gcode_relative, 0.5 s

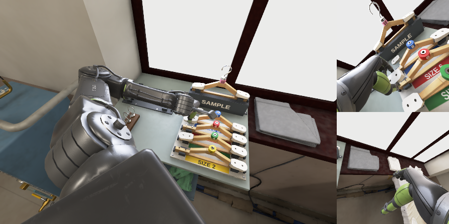R 578 -114 399, 0 0 -100, 100 0 0, 96, tips 15 -12 123, 21 106 124, 4 106 125, -13 107 122, -28 104 102. L 423 367 100, 6 4 -100, -87 -49 -7, 19, tips 15 -22 124, 15 -68 125, 6 -45 63, -10 -43 56, -22 -42 51. Base. Head 54 48. Camera 69 66 640, 39 54 -74, 81 -59 0

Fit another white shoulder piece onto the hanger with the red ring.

T1 G91 G1 X0.6 Y-0.1 Z-0.3
T2 G91 G1 X-2.5 Y-0.6 Z-21.8 A0.0 B0.0 C0.0 S4.5
